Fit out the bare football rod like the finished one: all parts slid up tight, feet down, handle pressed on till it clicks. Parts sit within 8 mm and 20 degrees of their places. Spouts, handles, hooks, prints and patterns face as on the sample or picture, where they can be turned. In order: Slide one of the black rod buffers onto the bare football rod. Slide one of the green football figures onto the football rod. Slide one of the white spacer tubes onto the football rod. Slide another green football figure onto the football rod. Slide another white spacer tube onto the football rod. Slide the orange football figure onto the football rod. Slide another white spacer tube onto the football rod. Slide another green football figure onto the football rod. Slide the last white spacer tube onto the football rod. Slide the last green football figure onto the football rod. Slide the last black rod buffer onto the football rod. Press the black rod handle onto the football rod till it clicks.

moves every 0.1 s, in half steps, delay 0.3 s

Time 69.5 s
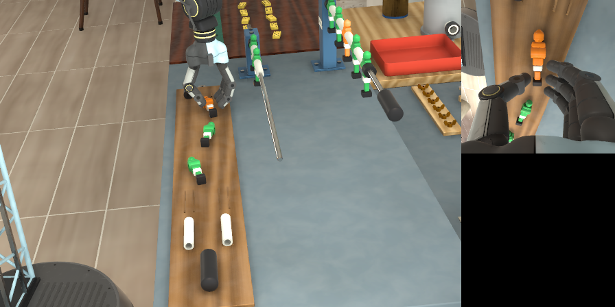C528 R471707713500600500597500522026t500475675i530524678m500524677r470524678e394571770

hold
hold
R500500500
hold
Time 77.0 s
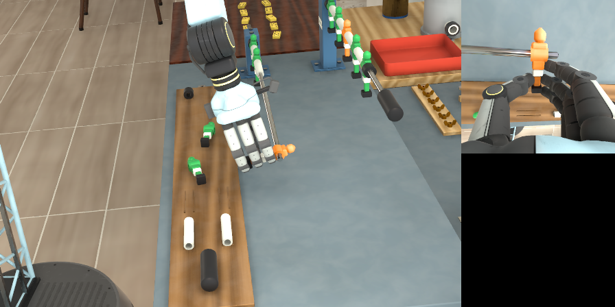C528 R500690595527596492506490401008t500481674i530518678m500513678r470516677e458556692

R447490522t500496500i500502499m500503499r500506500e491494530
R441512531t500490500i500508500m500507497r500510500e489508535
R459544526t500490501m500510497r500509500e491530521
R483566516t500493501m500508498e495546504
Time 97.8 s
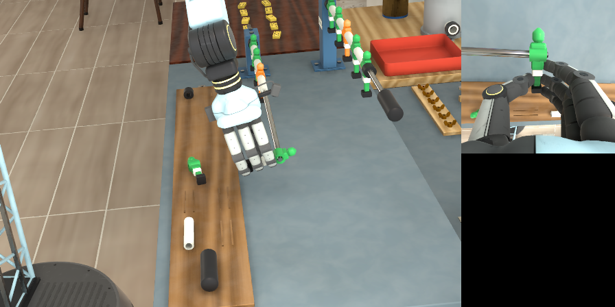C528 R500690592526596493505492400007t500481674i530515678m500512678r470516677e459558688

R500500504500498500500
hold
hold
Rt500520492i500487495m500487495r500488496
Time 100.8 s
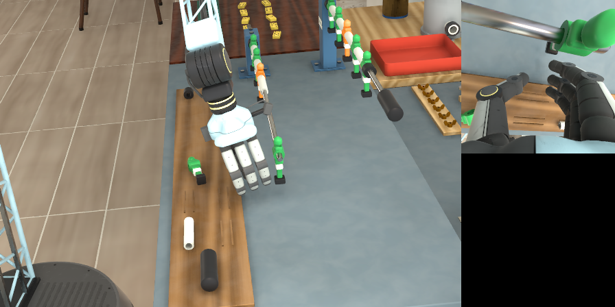C528 R494705598524597495523489403036t500470676i530528678m500529678r470528678e456571694

R443484433493432514500e497542467
R443490433493432514500e496546460
R443494433495432515500e496546454
R445500430497432514500e492552449
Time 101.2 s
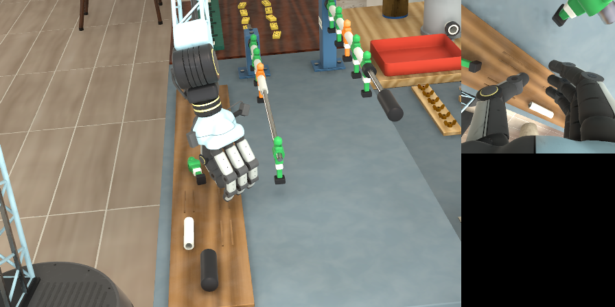C528 R483701585516599496566487426036t500470676i530528678m500529678r470528678e455578690

R445506432498432512500
R450512438498438512500e501520441
R459512448499448509500e506504443
R471508462500462506500
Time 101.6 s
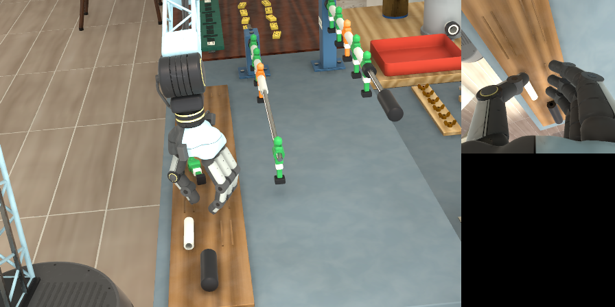C528 R470700571506600499595494468036t500470676i530528678m500529678r470528678e454588680

R479508476500476504500
R492502490499488503500
R499500498
hold
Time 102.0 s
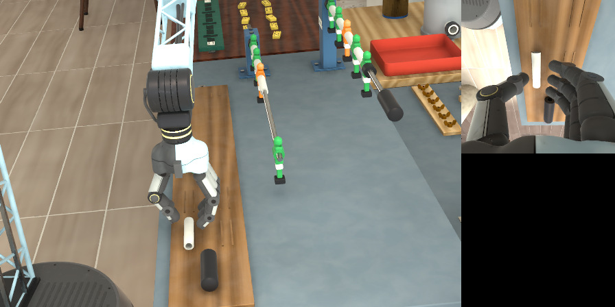C528 R462702561501600500600499502036t500470676i530528678m500529678r470528678e454591669

hold
hold
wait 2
R500510500t500504500i500497500m500498500r500497500e501496493
R500520500t500505500i500495500m500496500r500495500e505490487
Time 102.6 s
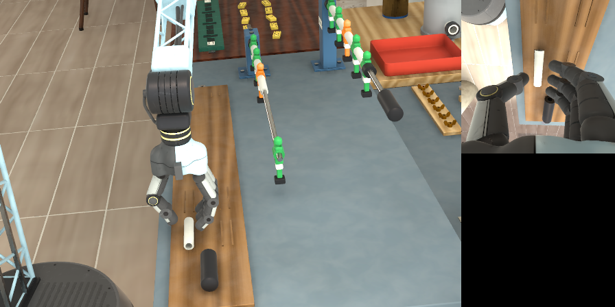C528 R462703560500600500600500505036t500470676i530528678m500529678r470528678e454592668

R501534497e507488480
R500542500m500496500
R500534500t500503499i500499500m500499500r500499500
R498522501t500508497i500496499m500497499r500496499
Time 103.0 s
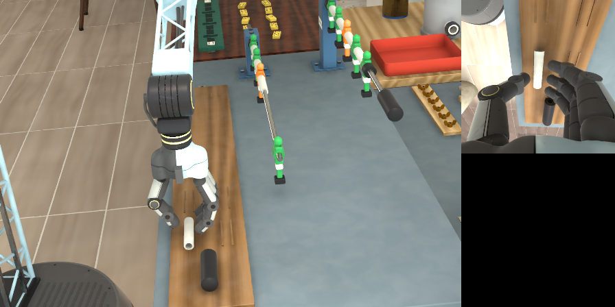C528 R462705560500600500600500505031t500473676i530525678m500527678r470525678e454591667

Rt500501500i500499500m500499500r500499500
hold
Ri500501501
R500500500t500498501m500499501
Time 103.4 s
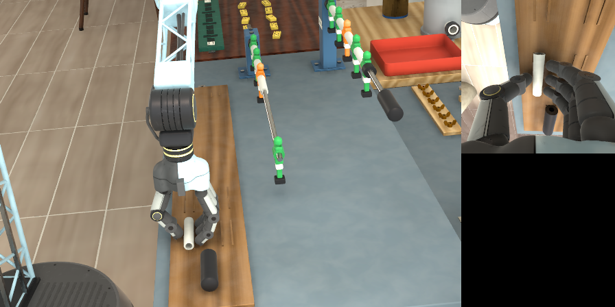C528 R462712560500600500600500505023t500478675i530522678m500524677r470522678e454592664

Rt500501500i500499500r500499500
Rt500504500i500495500m500496500r500496500
R499502498t500505500m500495500
Ri500495500m500495500r500496500
R500502500t500499500i500495500m500495500r500496500
Rt500499500i500499500m500495500r500501500
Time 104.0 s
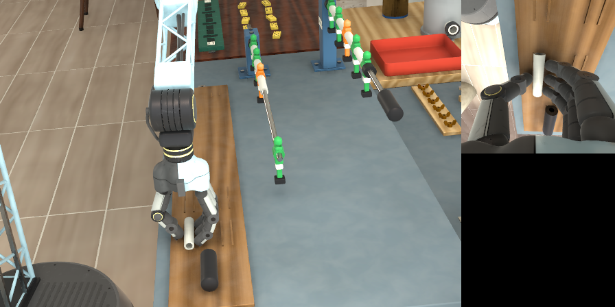C528 R462712560500600500600500505021t500478676i530520678m500522678r470520678e454592664

Rt500516494i500492497m500493497r500493497
Rt500532484i500485493m500486494r500485494
Rt500543474i500478490m500479490r500478490
R503496501t500540475i500478490m500478490r500478490
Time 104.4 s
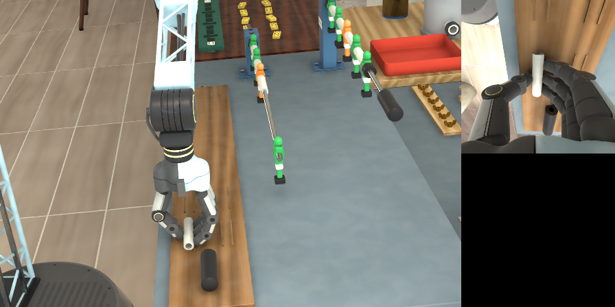C528 R462712560500600500600500505016t500478676i530518678m500517678r470519678e454592664

R507488501t500539476i500477490r500477490
R522472506t500538477m500477490
R541462511e507478512
R568452517e509472516
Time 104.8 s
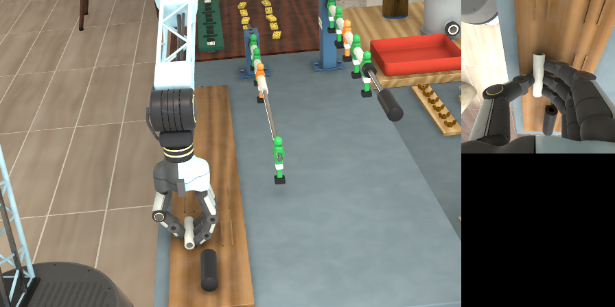C528 R462711560500600500600500505012t500482674i530517678m500518678r470518677e454592664

R588450524e510468518
R604450526e510468513
R607452529e508472510
R610454530e509470505
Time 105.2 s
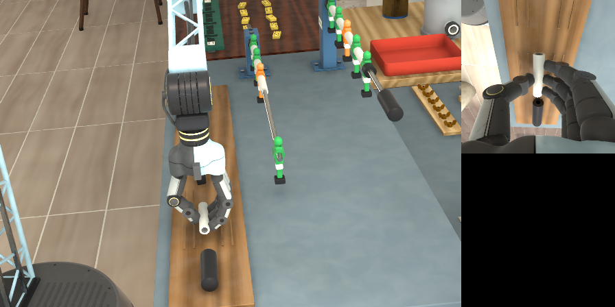C528 R473703563500600500600500505012t500482674i530517678m500518678r470518677e455588667

R609456528e507476497
R601462523e507480491
R586468518e506484484
R561478511
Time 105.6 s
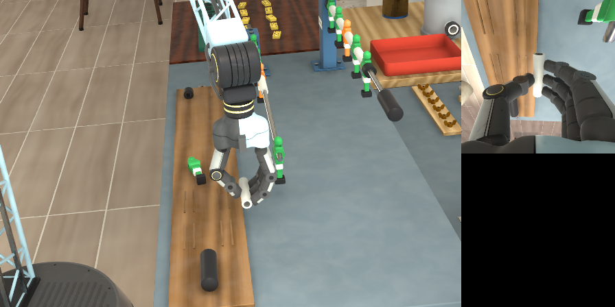C528 R496693569499600500600501505012t500482674i530517678m500518678r470518677e457581669

R539486505
R519494503
hold
hold
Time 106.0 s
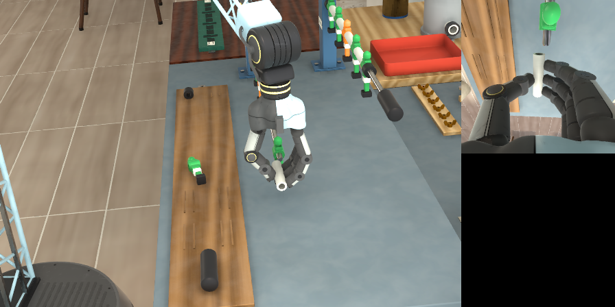C528 R512687572499600500600501505012t500482674i530517678m500518678r470518677e458578666

R498500501
hold
hold
hold
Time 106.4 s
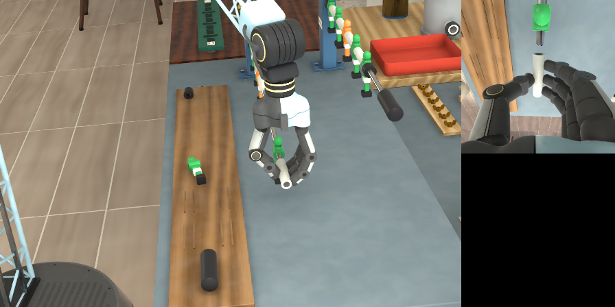C528 R514687572500600500600500505012t500482674i530517678m500518678r470518677e459577666

hold
R499500503
R500500504500502500500
R499500509
R498500516
R498500520
R497500525e499504522
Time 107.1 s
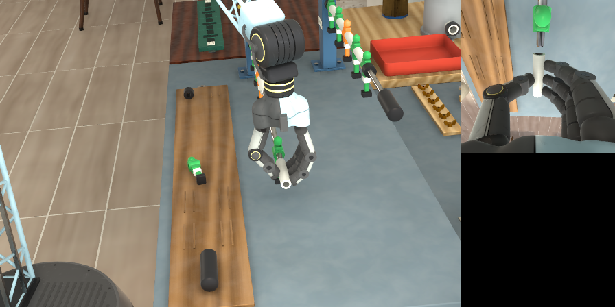C528 R514687573500600500600500505012t500482674i530517678m500518678r470518677e459577666

R498500527e496504528
R498500531t500537478m500477489e496500532
R497500538e497498534
R497500545e496496541
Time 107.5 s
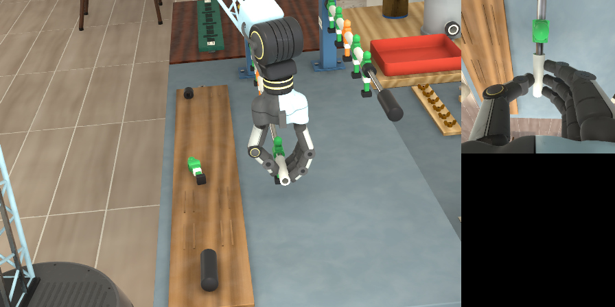C528 R513687577500600500600500504012t500482674i530517678m500518678r470518677e459577670

R497500555e494496548
R495500565e493494555
R495500576e488496564
R495500587e485494572
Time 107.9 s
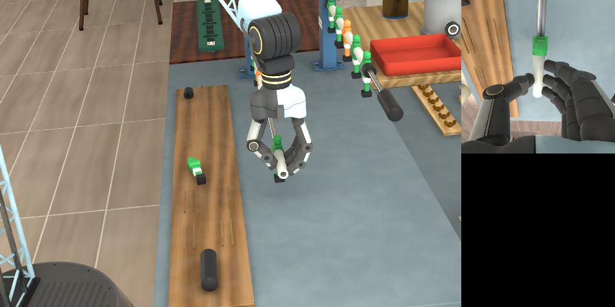C528 R513687584500600500600500504012t500482674i530517678m500517678r470518677e458576677

R494502598e481490579
R493500612e476488588
R494500620e468494594
R493500622e466490590
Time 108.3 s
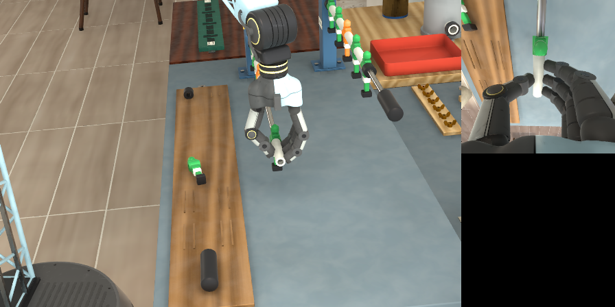C528 R512687598500600500600500504012t500482674i530517678m500518678r470518677e456575691

R493500622e463490587
R493500622e461488584
R493500622e460486580
R494500620e456488577
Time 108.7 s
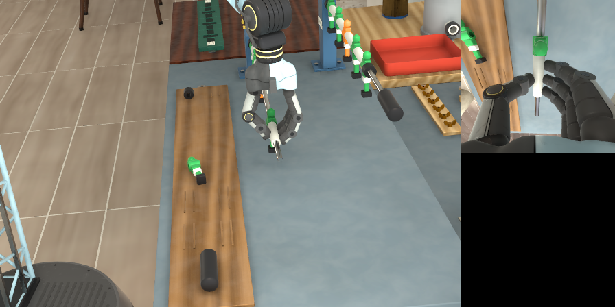C528 R511687621500600499600500504012t500482674i530517678m500518678r470518677e450573709

R493500613e459492567
R495500596e464494554
R496500578
R496500554
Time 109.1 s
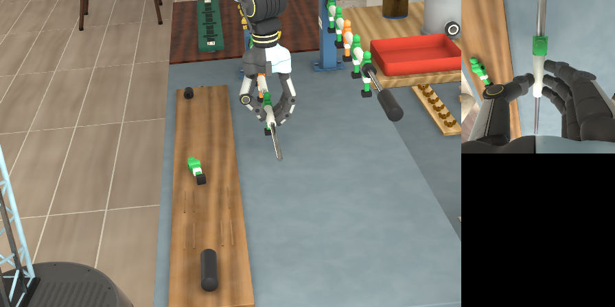C528 R510687645500600499600500504012t500482674i530517678m500518678r470518677e441571726

R499500533
R500500520
R498500512
R499500509
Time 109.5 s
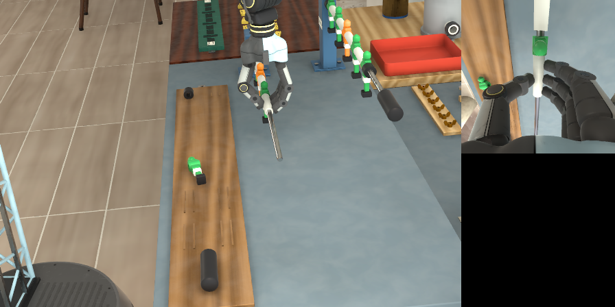C528 R509687661500600499600500504012t500482674i530517678m500518678r470518677e435569736

Rt500537479i500476489m500476489r500476489
hold
hold
Rt500520491i500488495m500487495r500487495
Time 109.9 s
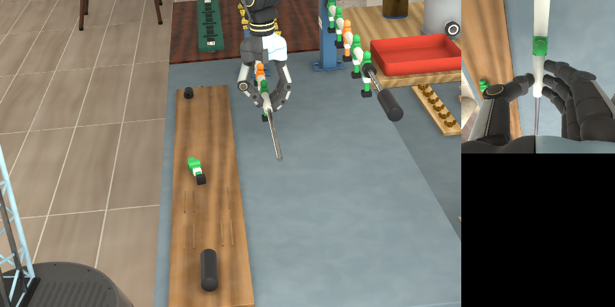C528 R509687662500600500600500504012t500482674i530517678m500518678r470518677e434568737

R500500506t500500499i500499500m500499500r500499500
R500500504t500499500i500501500m500501500r500501500
hold
R500502500t500501500i500501500m500501500r500501500
R500500496t500500499
R497490488t500496500i500505500m500505500r500505500e500500500
R491478478500498500500t500489500i500511499m500510499r500510499e502494499
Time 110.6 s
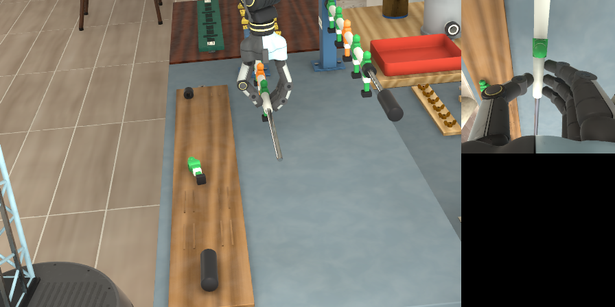C528 R509687663500600500600500504017t500479675i530519678m500519678r470520678e434568737

R481462465500496500500t500489501r500509500e506484498
R470450454500494500500t500493501i500506500m500506500r500505500e509472496
R459456444500490500500e507476497
R447474436500490500500m500500501e508490492
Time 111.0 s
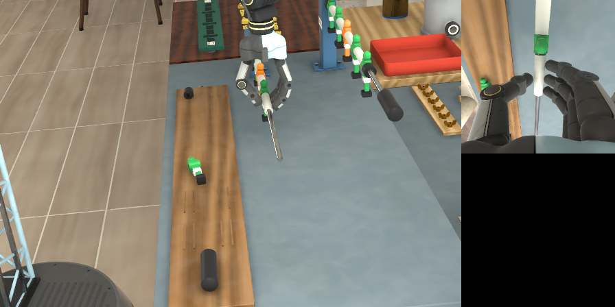C528 R508685661500600500600500505024t500476675i530523678m500524678r470524678e435568737

R435506432501490502500e509512485
R426532431501490502500
R420552434498490501500
R418560435498490501500e506548478
